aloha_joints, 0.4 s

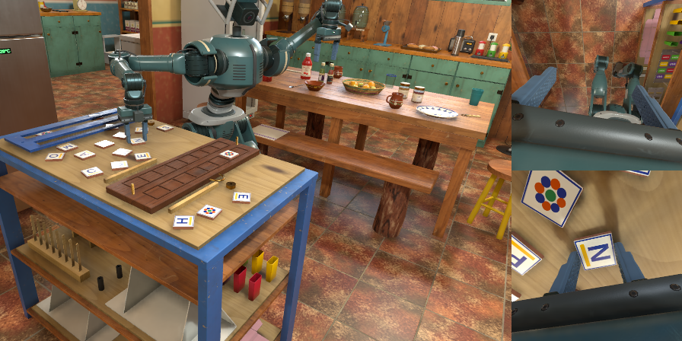R joints 94 139 -97 125 -95 89 -6, 116 -540 29, 0 -1 -100, 14 99 -1, 50. L joints 153 49 -119 108 -47 100 -128, 349 228 310, 0 0 -100, 0 -100 0, 110. Torso joints 339. Base. Camera 1346 -1134 557, -64 64 -43, 68 73 7
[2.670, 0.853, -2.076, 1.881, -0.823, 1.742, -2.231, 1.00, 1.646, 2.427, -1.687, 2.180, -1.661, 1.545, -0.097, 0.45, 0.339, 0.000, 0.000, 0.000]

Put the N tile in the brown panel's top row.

[2.670, 0.854, -2.076, 1.881, -0.823, 1.742, -2.231, 1.00, 1.639, 2.426, -1.653, 2.183, -1.640, 1.565, -0.096, 0.37, 0.340, 0.000, 0.000, 0.000]
